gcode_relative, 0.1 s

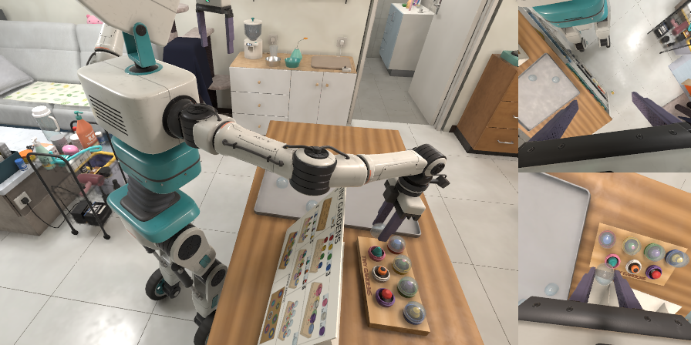R 300 -684 120, -10 13 -99, -79 -62 0, 44. L 431 89 468, 0 0 -100, 0 100 0, 128. Base. Camera -345 -760 781, 60 50 -63, 64 -77 0

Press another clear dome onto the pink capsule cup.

T1 G91 G1 X-3.4 Y-3.5 Z-7.7 A0.2 B-0.1 C-0.1 S34.3
